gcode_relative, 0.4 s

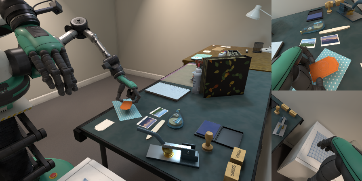R 595 24 278, 0 0 -100, 100 0 0, 96, tips 15 -12 123, 21 106 124, 4 106 125, -13 107 122, -28 104 102. L 497 389 30, 11 -33 -94, -93 -36 2, 27, tips 17 -19 107, 16 -76 108, 6 -45 63, -10 -43 56, -22 -42 51. Camera 1002 -188 429, -57 72 -40, 80 60 -3

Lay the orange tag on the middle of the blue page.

T1 G91 G1 X0.1 Y0.0 Z0.0
T2 G91 G1 X-19.0 Y13.9 Z-18.7 A0.1 B-0.2 C-0.5 S11.7
